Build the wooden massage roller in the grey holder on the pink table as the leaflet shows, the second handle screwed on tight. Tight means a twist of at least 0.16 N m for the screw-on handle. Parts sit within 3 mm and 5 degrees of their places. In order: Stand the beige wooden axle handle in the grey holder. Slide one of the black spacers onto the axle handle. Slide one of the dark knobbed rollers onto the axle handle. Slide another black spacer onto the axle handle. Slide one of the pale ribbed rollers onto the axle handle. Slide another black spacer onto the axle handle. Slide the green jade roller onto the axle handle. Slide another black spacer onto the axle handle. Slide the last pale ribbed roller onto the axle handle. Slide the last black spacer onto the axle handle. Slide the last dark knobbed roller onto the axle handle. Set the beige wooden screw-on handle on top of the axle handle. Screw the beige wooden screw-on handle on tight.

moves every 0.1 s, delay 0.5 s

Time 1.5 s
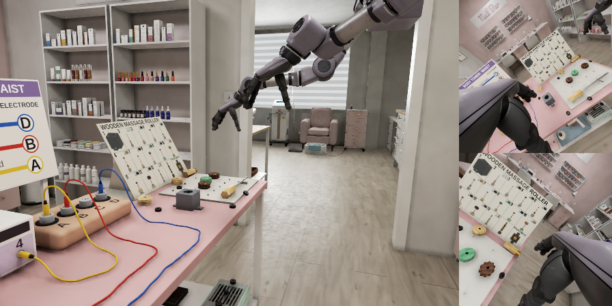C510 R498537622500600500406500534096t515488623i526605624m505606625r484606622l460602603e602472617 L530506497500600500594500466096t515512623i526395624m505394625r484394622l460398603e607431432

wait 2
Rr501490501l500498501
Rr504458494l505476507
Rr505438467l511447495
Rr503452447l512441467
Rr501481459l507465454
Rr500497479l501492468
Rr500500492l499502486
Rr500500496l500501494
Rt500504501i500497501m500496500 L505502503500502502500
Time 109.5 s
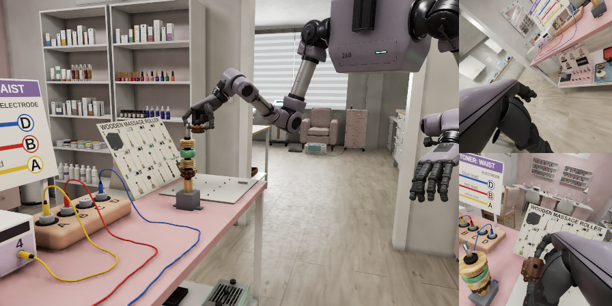C510 R473528543490593466404501529028t515517608i524576610m505545562r488543555l472540551e560525592 L625558445494597476586517547096t515512623i526395624m505394625r484394622l460398603e710509520

R495495471502481500500
R498506485502489500500
R499512495
R500510499
hold
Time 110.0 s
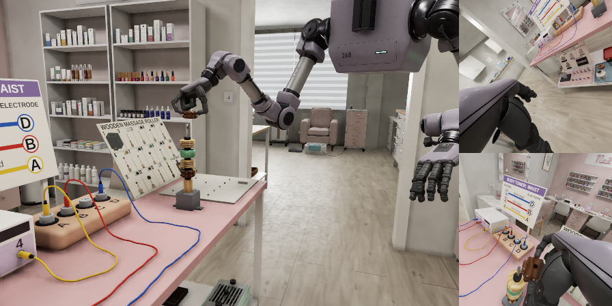C510 R469515520503594465400500492028t515517608i524576610m505545562r488543555l472540551e549519573 L625558445494597476586517547096t515512623i526395624m505394625r484394622l460398603e710509520

hold
R499502501499500500500
R499504502
R499505501
R500506500
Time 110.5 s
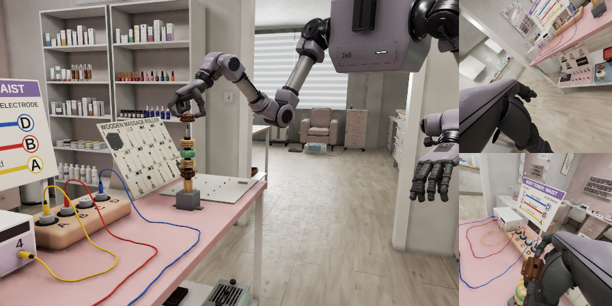C510 R468519516506594467402500482028t515517608i524576610m505545562r488543555l472540551e548518571 L625558445494597476586517547096t515512623i526395624m505394625r484394622l460398603e710509520

R500508500
R500510501
R500515501
R500518500
R500517500
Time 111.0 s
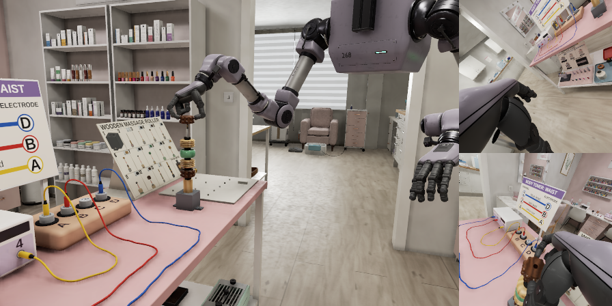C510 R468521516506594466402500482028t515517608i524576610m505545562r488543555l472540551e549518573 L625558445494597476586517547096t515512623i526395624m505394625r484394622l460398603e710509520

R500513500
R500506500
hold
R500500500
hold
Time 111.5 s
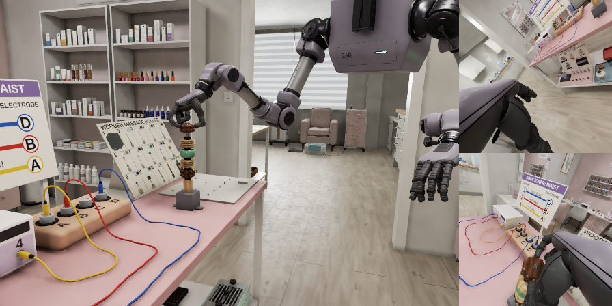C510 R468529516506594466402500482028t515517608i524576610m505545562r488543555l472540551e552520575 L625558445494597476586517547096t515512623i526395624m505394625r484394622l460398603e710509520

Rt501506499i499494499
R500501500t501502500i500498500
Rt500499500i500501500
hold
Rt500499500
R499499505t500499500i500501501
R497497512t500497502i500503504
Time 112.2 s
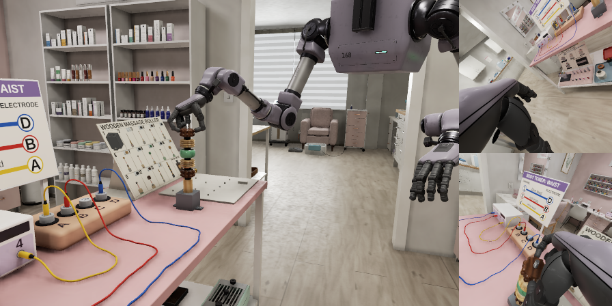C510 R468530516506594466402500482028t515517608i524576610m505545562r488543555l472540551e553521575 L625558445494597476586517547096t515512623i526395624m505394625r484394622l460398603e710509520

R495495522t500493507i500505507m500499503r500499503l500499502
R494495530500499500500t500491512i500508511m500499506r500499505l501498505
R493500537503493501500t500492513i500508511m500500506r500499505l501498506
R491507543506486503500t500490508i500509507m500500506r500499505l500499505
R490513546507483504500t500490503i501508502m500500506r500499505l500500503
